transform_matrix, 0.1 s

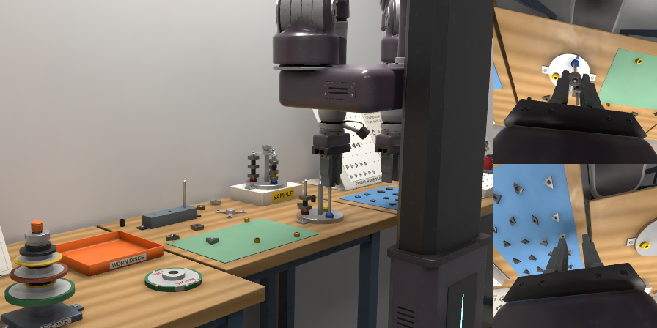R 204 -361 90, 0 0 -100, 0 100 0, 30. L 235 -128 108, 0 0 -100, 0 100 0, 24. Base. Camera -790 1201 446, 70 -70 -17, -71 -71 0
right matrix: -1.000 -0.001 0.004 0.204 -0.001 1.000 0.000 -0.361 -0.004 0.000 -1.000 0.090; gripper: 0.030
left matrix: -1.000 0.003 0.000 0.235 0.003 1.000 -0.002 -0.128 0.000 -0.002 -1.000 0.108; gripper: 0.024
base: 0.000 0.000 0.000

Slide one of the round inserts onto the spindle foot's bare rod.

left matrix: -1.000 0.003 0.000 0.235 0.003 1.000 -0.003 -0.129 0.000 -0.003 -1.000 0.089; gripper: 0.000
